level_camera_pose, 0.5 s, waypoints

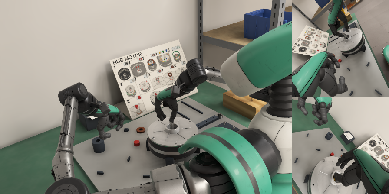R 24 560 896, -2 100 2, -82 -3 57, 19, tips 15 30 125, 24 64 125, 6 64 126, -10 40 66, -21 39 59. L -160 551 802, 1 100 0, -62 0 -79, 16, tips 17 -25 106, 17 -69 108, 6 -44 74, -10 -40 66, -21 -39 60. Base. Camera 742, -4 46 88, 100 9 0
R506640474498600502418497557019t500500500i500500500m500500500r500500500l500500500 L460638451501600500438500421016t500500500i500500500m500500500r500500500l500500500 B500500500

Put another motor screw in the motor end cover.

R541648487497600502405497532019t500499500m500501500
